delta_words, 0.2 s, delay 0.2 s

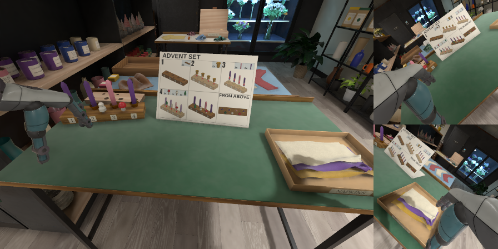R 554 264 261, 0 100 1, -11 -1 99, 117, tips 21 -11 153, 30 127 154, 5 126 155. L -315 287 326, 0 100 -1, -24 -1 -97, 119, tips 22 11 152, 30 -127 154, 5 -128 155. Base. Head 4 37. Camera 449, 0 60 80, 100 0 0

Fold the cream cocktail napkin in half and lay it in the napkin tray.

R left 1 up 3 near 12 tipaway 0 open 2t500497499i500501499m500502500 L left 82 down 1 near 26 tipaway 0 open 1t500501501i500498500m500498500 B500500500 E500500
